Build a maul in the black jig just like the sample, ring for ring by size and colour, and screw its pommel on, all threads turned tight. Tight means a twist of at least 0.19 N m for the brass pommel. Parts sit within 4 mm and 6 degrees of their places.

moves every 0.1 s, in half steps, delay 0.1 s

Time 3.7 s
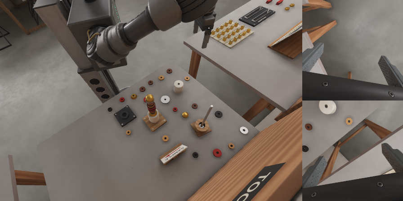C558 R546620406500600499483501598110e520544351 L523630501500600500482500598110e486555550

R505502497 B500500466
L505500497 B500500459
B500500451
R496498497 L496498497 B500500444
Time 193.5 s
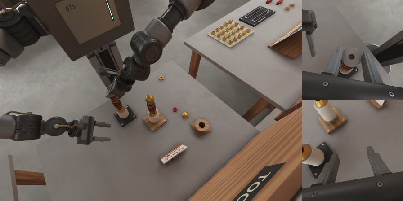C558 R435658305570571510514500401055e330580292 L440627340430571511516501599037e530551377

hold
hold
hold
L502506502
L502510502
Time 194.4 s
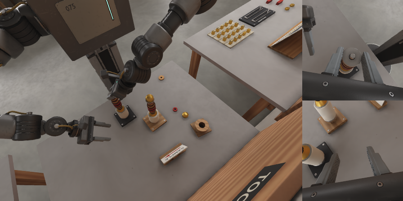C558 R435658305570571510514500401055e330580292 L440631340430571511516500599037e530553376

L500500502
L502498502
L508490500
L519480497
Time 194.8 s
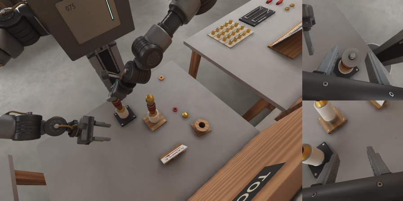C558 R435658305570571510514500401055e330580292 L440631341430571511516500599053e530554376

L540462495500498500500
L561450501500494500500
L585458524500486500500
L602476550500478500500e588474594
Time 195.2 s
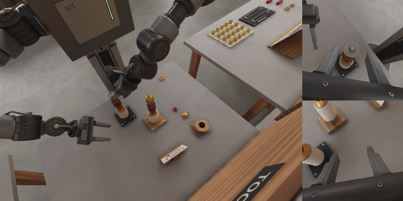C558 R435658305570571510514500401055e330580292 L448624340430571510514500599053e535548381

L612500564500470500500e595488612
L614518564500466500500
L614536552502464500500
L615550540502462500500
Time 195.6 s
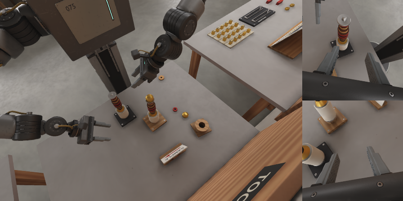C558 R435658305570571510514500401055e330580292 L470623352429571495494501600053e554546403

L616560522502460500500
L617568506500458500500
L613574485500458498500e525548562
L608580470500458498500e512550535
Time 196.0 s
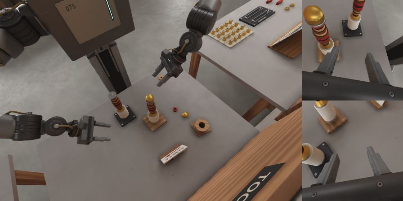C558 R435658305570571510514500401055e330580292 L494635357433570475465500594053e566556425

L599584452500460498500e508550512
L592590442500462500500
L579596436500464500500
L567600435500466500500
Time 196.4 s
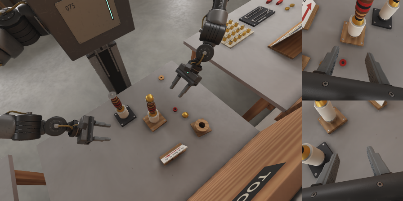C558 R435658305570571510514500401055e330580292 L516652348443571458440500580053e568567429

L547594446500472498500
L530584461498478498500
L512560478498486500500
L504538491498492500500
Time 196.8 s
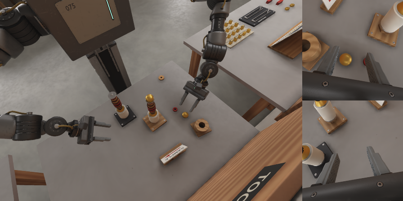C558 R435658305570571510514500401055e331580292 L527672338453571447425500566053e565582424

L499516496
hold
hold
hold
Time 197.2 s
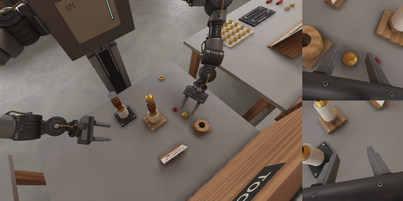C558 R435658305570571510514500401055e331580292 L528677337455571445423500563053e564586423

hold
hold
L496508497
L495518495
L494536497
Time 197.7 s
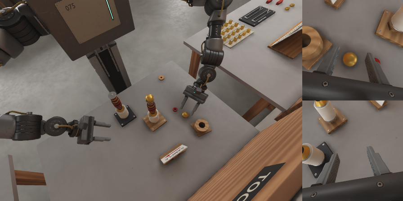C558 R435658305570571510514500401055e331580292 L527678336455571445423500563053e564586422

L496546497
L498542498
L500528500500500500460
L500514500500500500460
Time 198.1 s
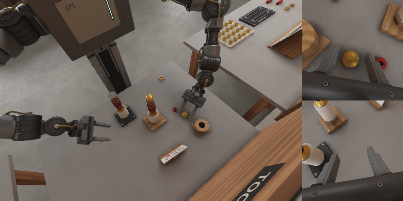C558 R435658305570571510514500401055e331580292 L527686336455571445423500564053e561592420

L498504500500500500460
R500500500 L500500500500498500460
L500498500500500500464
L500500500500500500500
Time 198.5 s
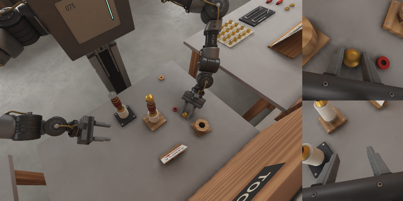C558 R435658305570571510514500401055e331580292 L527688336455571445423500563034e561594420

L500496500
L497486504500502500500
L492472511500504500500e510474502
L478452528500508500500
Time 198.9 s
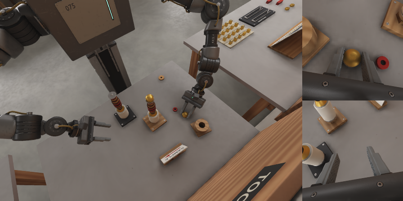C558 R435658305570571510514500401055e331580292 L526687336455571446423500564033e561593420

L462436548500514500500
L443422563500520500500
L426416569500524500500e522452545
L414412565500528502500e517454538
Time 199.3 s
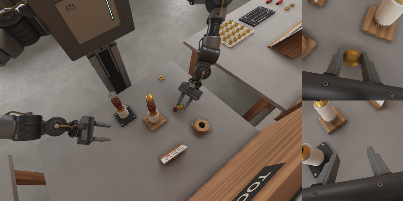C558 R435658305570571510514500401055e331580292 L519674344451571450429500570033e565583426

L405410559502530502500e509454516
L400412546502532500500e502448490
L396414533500534500500
L393414516500534500500
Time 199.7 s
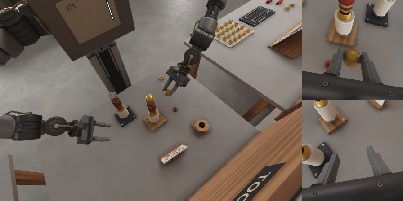C558 R435658305570571510514500401055e331580292 L500656357441571461444500583033e568572430

L390414501502534500500
L391420485502532500500
L389422471500532502500e452446399
L392428455500530502500e437448392
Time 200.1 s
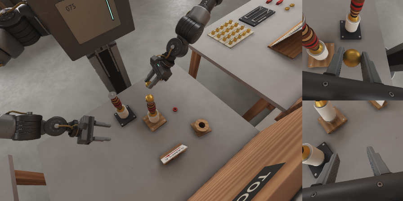C558 R435658305570571510514500401055e330581292 L478639358434571476466500594033e563562416

L397438444500526500500e430454395
L409454442500520500500e430470409
L423466445500516502500e435480425
L446486461500510502500
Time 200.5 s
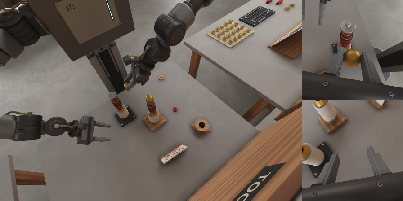C558 R435658305570571510514500401055e331580292 L456626347431571490484499599033e549552394

L466498477498506502500
L485502491
hold
L502500500500500500500
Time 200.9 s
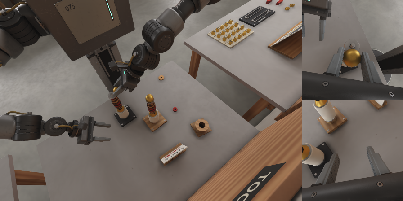C558 R435658305570571510514500401055e331580292 L448625341430571493490500599033e542552386

hold
L498500502
L486500499
L474500499
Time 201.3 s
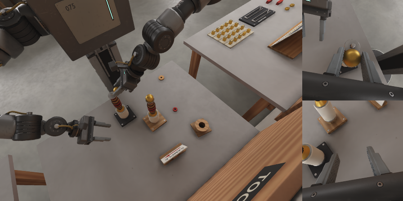C558 R435658305570571510514500401055e331580292 L448625341430571493490500599033e541552386

L464502497
L464502497
L472504497
L486506499
